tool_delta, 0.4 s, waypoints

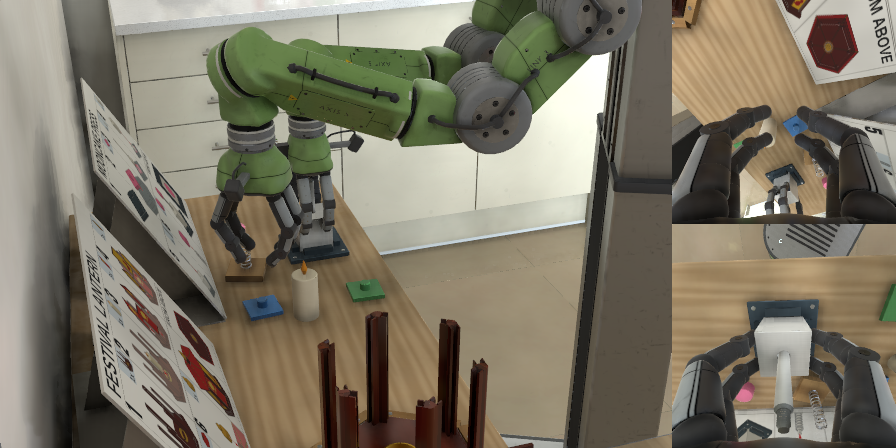R -61 663 1337, -1 100 0, 26 0 -97, 51, tips 19 -34 146, 18 33 146, -18 34 146, -18 -34 146. L -118 570 1056, 0 100 0, -97 0 25, 27, tips 18 21 146, 18 -22 146, -18 -21 146, -18 21 146. Base. Camera 721, -1 45 89, 100 3 0

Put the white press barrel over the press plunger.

R500500481500500500515t500492500i500508500m500508500r500492500 L500500500500500500499t500499500i500500500m500500500r500500500
